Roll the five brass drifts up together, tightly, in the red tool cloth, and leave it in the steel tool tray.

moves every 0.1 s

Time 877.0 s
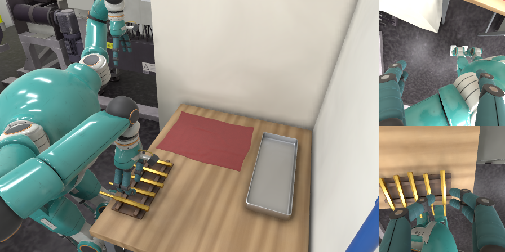C537 R461649379499600500462500407022t500481644i512520645m488520645e420596317 L430617525500600499488499401126t500575645i512426647m488426647e395596579

R499530498t500496501i500502501m500502501
R500522499
R500511500
hold
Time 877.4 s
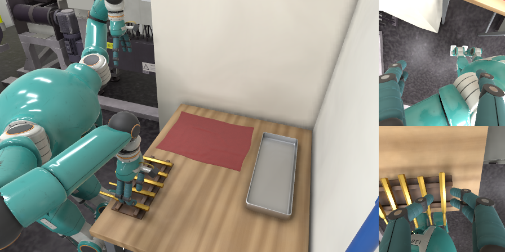C537 R461657378499600500462500407031t500476645i512523647m488523647e419599316 L430617525500600499488499401126t500575645i512426647m488426647e395596579

hold
hold
R491507505500499500500
R484515509e499499500
R487519507
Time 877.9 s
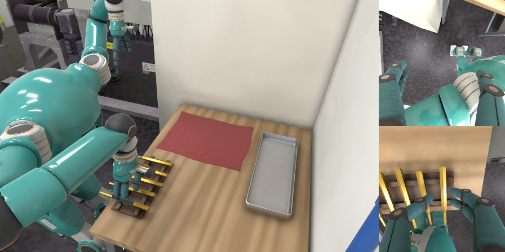C537 R457660380499600500463500407032t500475645i512524647m488524647e419599316 L430617525500600499488499401126t500575645i512426647m488426647e395596579

R495518503
R499512501500500500500
hold
hold
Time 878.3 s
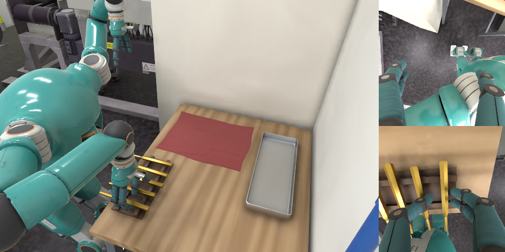C537 R456665381500600500463500407032t500475645i512524647m488524647e420600316 L430617525500600499488499401126t500575645i512426647m488426647e395596579

R500500500
hold
R500503500
R500505500
R500505500
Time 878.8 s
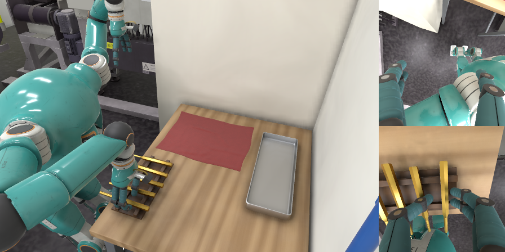C537 R456667381500600500463500407032t500475645i512524647m488524647e420600315 L430617525500600499488499401126t500575645i512426647m488426647e395596579

R500505500
R500506500
R500506500
R500506500
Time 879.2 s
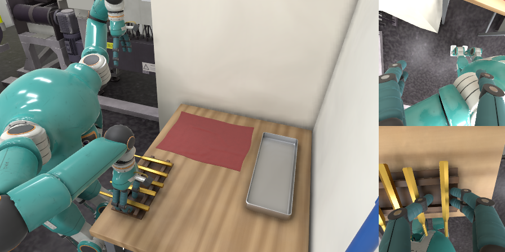C537 R456669381500600500463500407032t500475645i512524647m488524647e421601315 L430617525500600499488499401126t500575645i512426647m488426647e395596579

R500506500
R500500500
hold
hold
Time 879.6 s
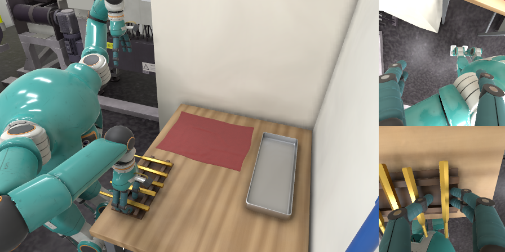C537 R456670381500600500463500407032t500475645i512524647m488524647e421602315 L430617525500600499488499401126t500575645i512426647m488426647e395596579

hold
hold
hold
R498498501t500502500i500497500m500497500
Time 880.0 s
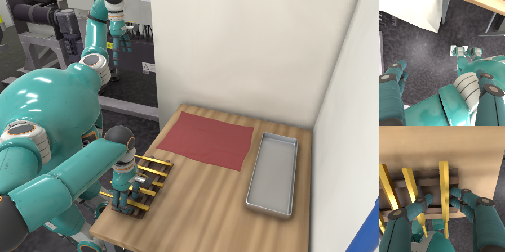C537 R456669381500600500463500407032t500475645i512524647m488524647e421602315 L430617525500600499488499401126t500575645i512426647m488426647e395596579

R496496502t500505500i500495500m500495500
R497496502i500495500m500495500
Rt500505500i500495500m500495500
Rt500505500i500495500m500495500
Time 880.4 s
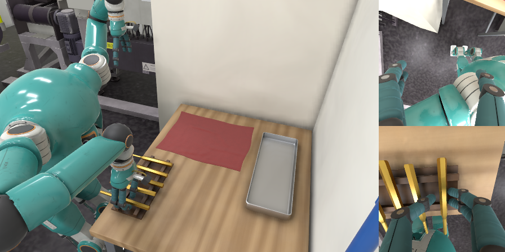C537 R455668382500600500463500407023t500480645i512519647m488520647e421601315 L430617525500600499488499401126t500575645i512426647m488426647e395596579

Ri500495500m500494500
Rt500504500i500495500m500494500
Rt500504500i500495500m500494500
Rt500504501i500494500m500494500
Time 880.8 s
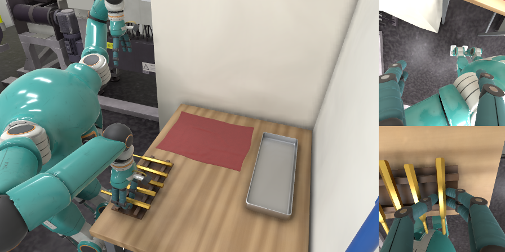C537 R455668382500600500463500407013t500485645i512514647m488514647e421601315 L430617525500600499488499401126t500575645i512426647m488426647e395596579

R499500500t500499500i500499499m500494499
R499494500t500504498i500496498m500496498
R501486502500499500500t500514493i500489495m500489495
R509480511500494500500t500523488i500484493m500485493
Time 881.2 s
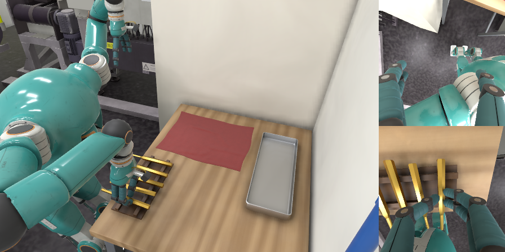C537 R455664382500600500465500406000t500491643i512508645m488508645e420600316 L430617525500600499488499401126t500575645i512426647m488426647e395596579

R518480522500488500500t500514494i500489496m500490496
R527488533500483500500t500507498i500493498m500493498
R533496539500480500500t500492506i500504504m500504504e549498532
R522500527500486500500t500495505i500501503m500501503
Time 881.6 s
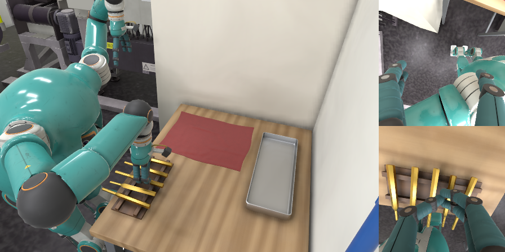C537 R467660397499600500490500401000t500495643i512505645m488505645e438599326 L430617525500600499488499401126t500575645i512426647m488426647e395596579

Rt500497504i500500502m500500502
Rt500502502
R499500499500500500500t500506497i500495498m500495498
R497500493500504500500t500502498i500499499m500499499
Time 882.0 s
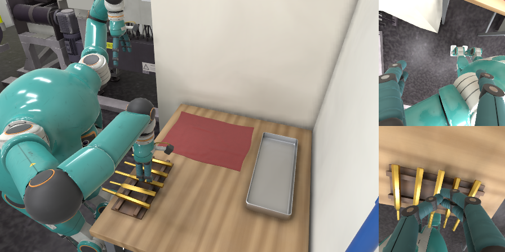C537 R467660397499600500491500400000t500495645i512504646m488504646e440598328 L430617525500600499488499401126t500575645i512426647m488426647e395596579

R492500483500510500500t500491499i500509500m500509500
R489500475500514500500t500483501i500514501m500518501
R488500473500515499500t500482501i500519501m500519501
R488500475500514499500
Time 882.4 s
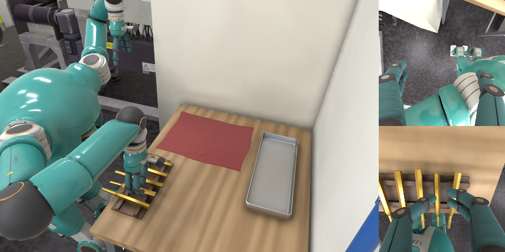C537 R463660386500600500470500404024t500479645i512518647m488520647e430599321 L430617525500600499488499401126t500575645i512426647m488426647e395596579

R489500477500513500500
R492500485500509500500
R497500494
R500500499
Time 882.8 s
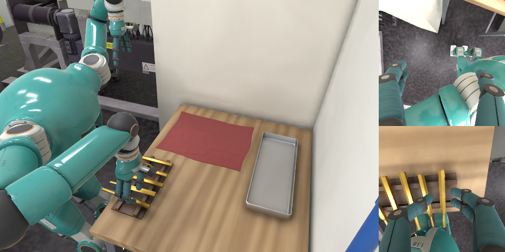C537 R460659381501600500461500408032t500475645i512524647m488524647e421599316 L430617525500600499488499401126t500575645i512426647m488426647e395596579

hold
Rt500501500i500498500m500498500
R496504503t500505500i500495500m500494500
R490509506
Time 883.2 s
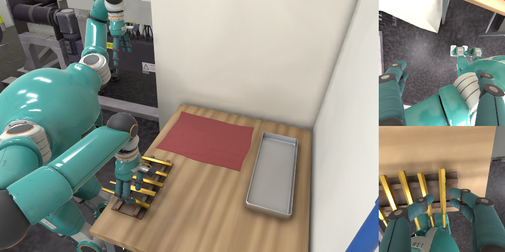C537 R459660382500600500461500408029t500476645i512523647m488522647e422599316 L430617525500600499488499401126t500575645i512426647m488426647e395596579

R489514507t500505500i500495500m500494500
R492518506500501500500t500505500i500495500m500494500
R495517504t500505500i500495500m500494500
R498512501t500505500i500495500m500498500
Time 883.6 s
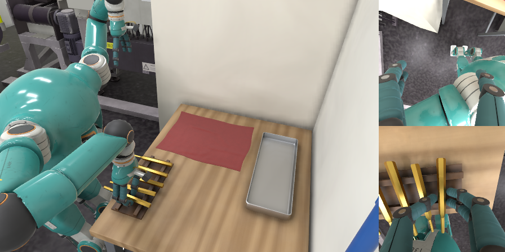C537 R456668384500600500460500408015t500483645i512516647m488515647e423601317 L430617525500600499488499401126t500575645i512426647m488426647e395596579

R500506500t500505500i500495500m500501500
R499503500t500499500i500495500
Rt500501499i500498499m500499500
Rt500510495i500492496m500492497
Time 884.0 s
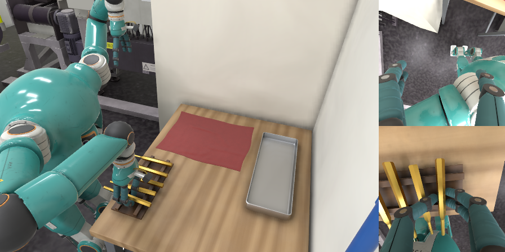C537 R456668384501600500460500408013t500484646i512513647m488514646e424602316 L430617525500600499488499401126t500575645i512426647m488426647e395596579

Rt500520491i500486494m500486495
Rt500524488i500483492m500482493
R499501501t500522489i500483492
hold
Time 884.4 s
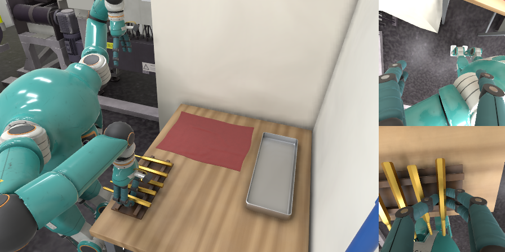C537 R456669384500600500460500408008t500487644i512513646m488513645e424602316 L430617525500600499488499401126t500575645i512426647m488426647e395596579

hold
hold
R499494501e498494501
R500486502500499500500
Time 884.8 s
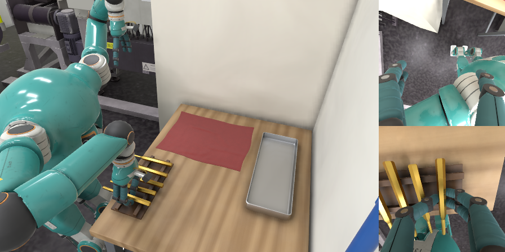C537 R456667384500600500460500408008t500487644i512513646m488513646e423601317 L430617525500600499488499401126t500575645i512426647m488426647e395596579

R507478509500495500500t500519491i500484493m500485494
R515476519500490500500t500514493i500488495m500488495
R526484530500483500500t500516492i500486494m500486494
R534494539500478500500t500519491i500484493m500484493
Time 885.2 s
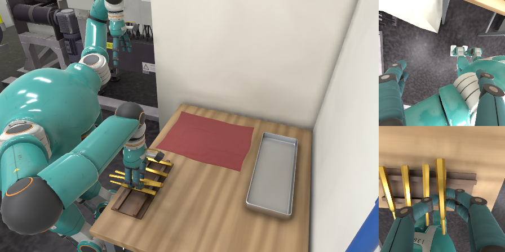C537 R464659394500600500480500402009t500487644i512513646m488513646e433598323 L430617525500600499488499401126t500575645i512426647m488426647e395596579

R536500543500476500500t500521489i500483492m500483492e548501538
R536500543500476500500e543501541
R536499543500476500500e538502541
R536499544501476499500
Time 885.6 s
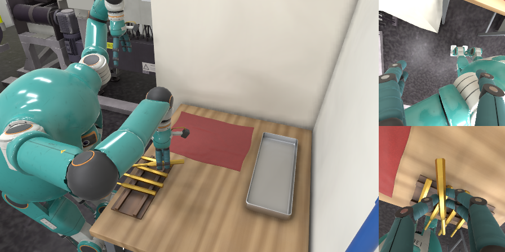C537 R480659414499600500516500401008t500487644i512512646m488512646e453599341 L430617525500600499488499401126t500575645i512426647m488426647e395596579

R536500543501476499500
R536500543500476499500
R536499543500476499500
R536499543500476499500
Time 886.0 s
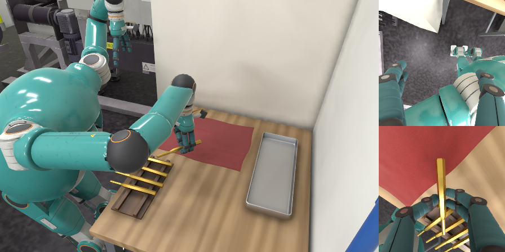C537 R496659433499600500551500414008t500487644i512512646m488512646e466603361 L430617525500600499488500401126t500575645i512426647m488426647e395596579

R536500543501475499500
R536500542501476499500
R536499542500476499500
R534498540500477499500
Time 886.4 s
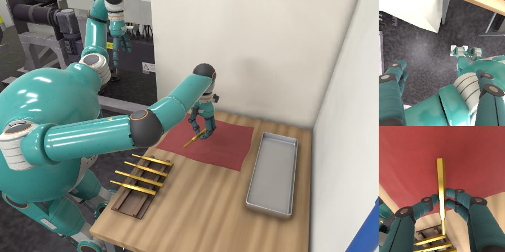C537 R512660452499600500579501439008t500487644i512512646m488512646e471606386 L430617525500600499488500401126t500575645i512426647m488426647e395596579

R529499533500481499500
R523499526501485499500
R520499522501488499500
R516504517500490498500
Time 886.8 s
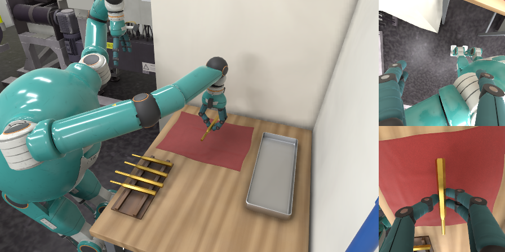C537 R522660464499600500591501458008t500487644i512512646m488512646e468609410 L430617525500600499488500401126t500575645i512426647m488426647e395596579

R510512512500493498500
R506511506500497499500
R503505501500499500500
hold
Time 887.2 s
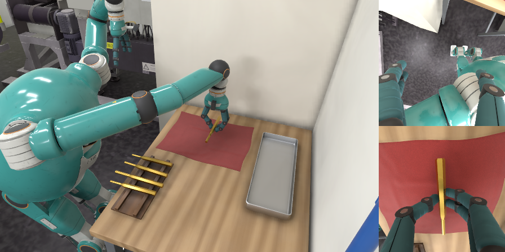C537 R524664466500600500593500462008t500487644i512512646m488512646e466612419 L430617525500600499488499401126t500575645i512426647m488426647e395596579

hold
R500501500
R500507501
R500514502
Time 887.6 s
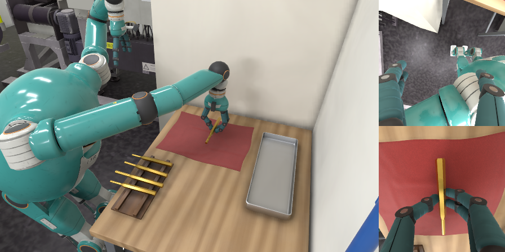C537 R524666466500600500593500462008t500487644i512512646m488512646e466612419 L430617525500600499488499401126t500575645i512426647m488426647e395596579

R500515502
R500511501
R499505500
hold
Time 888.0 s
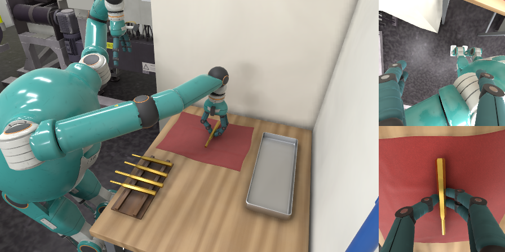C537 R524670466500600500593500462008t500487644i512512646m488512646e467615418 L430617525500600499488499401126t500575645i512426647m488426647e395596579

hold
hold
R500501500
R500503500
R501504500
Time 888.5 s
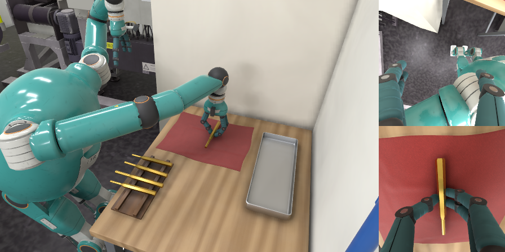C537 R524671466500600500593500462008t500487644i512512646m488512646e467615418 L430617525500600499488499401126t500575645i512426647m488426647e395596579

R500504500
R500504500
R500499500
hold
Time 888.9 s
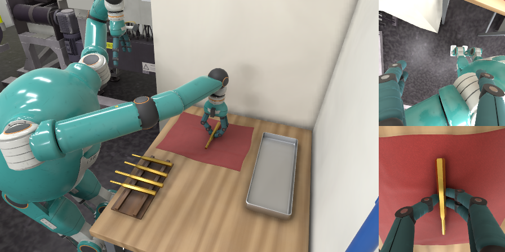C537 R524672466500600500593500462008t500487644i512512646m488512646e467616418 L430617525500600499488499401126t500575645i512426647m488426647e395596579

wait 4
R500500500t500520490i500484493m500485493
Rt500509495i500494497m500494497
Rt500494500i500506500m500506500
Rt500487501i500512501m500512501
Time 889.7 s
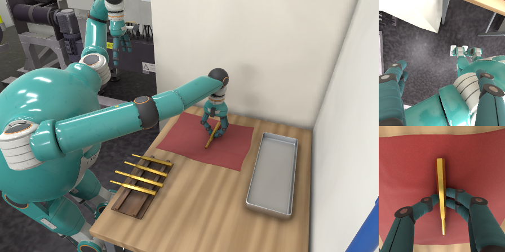C537 R524672466500600500593500462011t500486644i512513646m488514645e467616418 L430617525500600499488499401126t500575645i512426647m488426647e395596579

Rt500486502i500513501m500513501
Ri500513501
Rt500495501i500510501m500504501
hold
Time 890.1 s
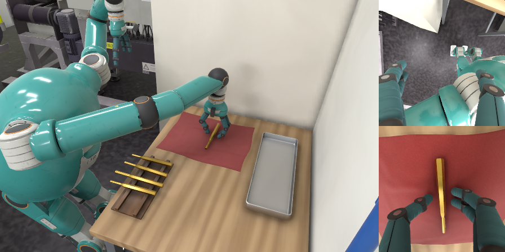C537 R524671466500600500593500462035t500474646i512527647m488525646e467615418 L430617525500600499488499401126t500575645i512426647m488426647e395596579

R500495500i500504500
R500483500t500499500i500502500
R498476498500502500500t500501500i500497500
R492481490500506500500i500496500
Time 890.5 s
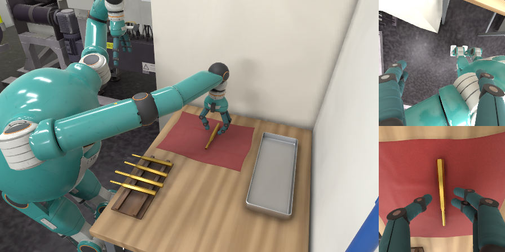C537 R523665466500600500592500461038t500473646i512530647m488525647e466612418 L430617525500600499488499401126t500575645i512426647m488426647e395596579

R487487482500509500500i500496500
R485490479500511500500i500497500
R481493476500514500500
R475497468500519501500
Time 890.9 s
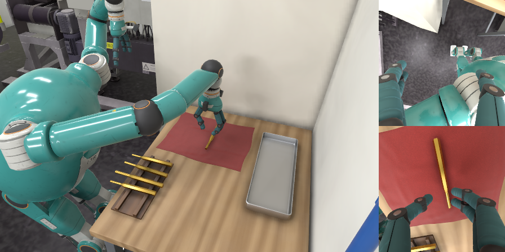C537 R517660457501600500584499446034t500474646i512525647m488525647e471608397 L430617525500600499488499401126t500575645i512426647m488426647e395596579

R470500461500522501500
R467501456500525501500
R464500454500527501500
R463500453500528501500
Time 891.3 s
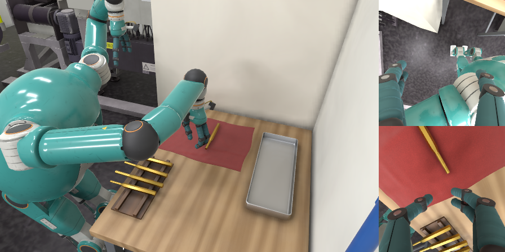C537 R502660438501600500558499419034t500474646i512525647m488525647e469605371 L430617525500600499488499401126t500575645i512426647m488426647e395596579

R463501452500528501500
R462501451500528501500
R462500452500528501500e472492450
R463500453500527501500e467490452
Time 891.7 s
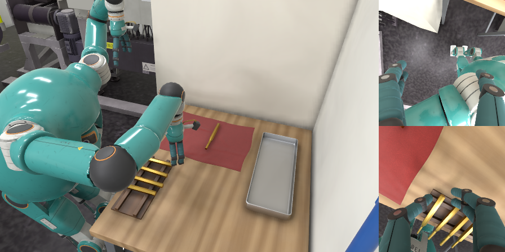C537 R485660417501600500519500402034t500474646i512525647m488525647e458603347 L430617525500600499488499401126t500575645i512426647m488426647e395596579

R464501453500527501500
R465500454500527501500
R468500458500525501500
R475500467500519501500
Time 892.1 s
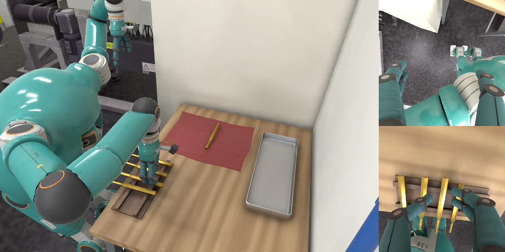C537 R470660397501600500479501402034t500474646i512525647m488525647e441601327 L430617525500600499488499401126t500575645i512426647m488426647e395596579

R482500477500513501500
R491500489500507501500
hold
hold
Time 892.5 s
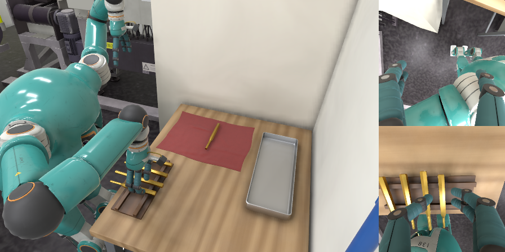C537 R465660391501600501467501406034t500474646i512525647m488525647e433601322 L430617525500600499488499401126t500575645i512426647m488426647e395596579

hold
R495505503t500506500i500495500m500494500
R490511507
R490515507t500506500i500495500m500494500
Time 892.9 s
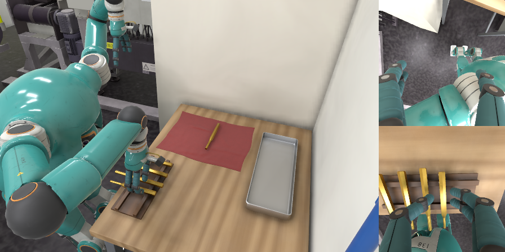C537 R463663392500600500467501406027t500478646i512522647m488522647e434601323 L430617525500600499488499401126t500575645i512426647m488426647e395596579

R493516505t500506500i500495500m500494500
R496514503t500506500i500495500m500494500
R499510501t500505500i500495500m500497500
R500505500t500505500i500495500m500500499
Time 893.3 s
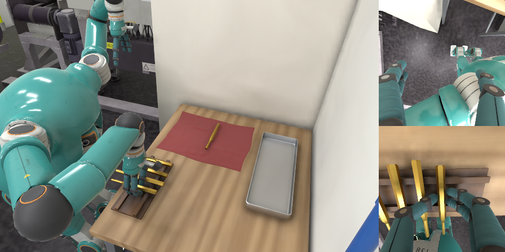C537 R461669394500600500467501406015t500484646i512517647m488516647e436604323 L430617525500600499488499401126t500575645i512426647m488426647e395596579

Rt500500499i500495500
Rt500499500i500494500
Rt500505498i500496498m500496499
Rt500515494i500491495m500489496
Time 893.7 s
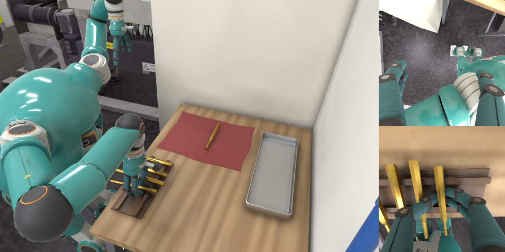C537 R461669394500600501467501406013t500485645i512513647m488517646e436604323 L430617525500600499488499401126t500575645i512426647m488426647e395596579

Rt500523489i500485492m500482493
Rt500523488i500482492m500482493
Rt500515492
Rt500509496i500491497m500492497
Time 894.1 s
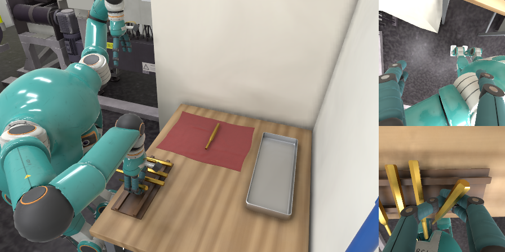C537 R461669394500600501467501406000t500500640i512504643m488505643e436604323 L430617525500600499488499401126t500575645i512426647m488426647e395596579

R500498500t500504499i500496499m500496499
R500492500t500500501i500499501m500500501e498493501
R501485502500498500500t500501500i500498500m500499500
R508480513500492500500t500496504i500500503m500506503
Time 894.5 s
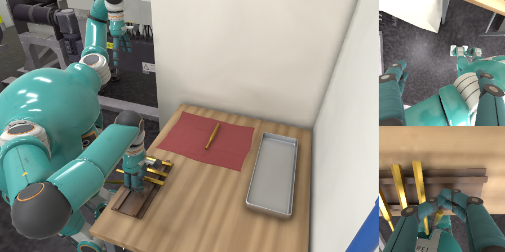C537 R461666394500600501468501405000t500498642i512505645m488507644e436602323 L430617525500600499488499401126t500575645i512426647m488426647e395596579

R518480525499486500500
R526488536499480500500i500498501
R519497526500485500500t500504499i500496498m500495499
R506500509t500514493i500489494m500486495
